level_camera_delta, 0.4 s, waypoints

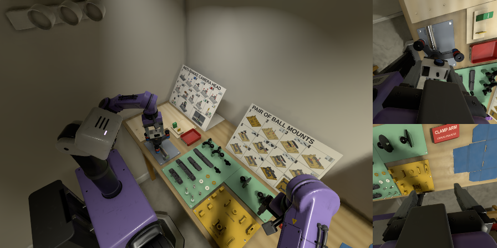R 261 583 152, 0 100 0, 61 0 -79, 94. L -179 666 614, 0 100 0, 97 0 24, 64. Base. Camera 811, -1 70 71, 100 2 0

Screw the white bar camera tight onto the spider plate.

R500500500 L500500500500495500517 B500500500
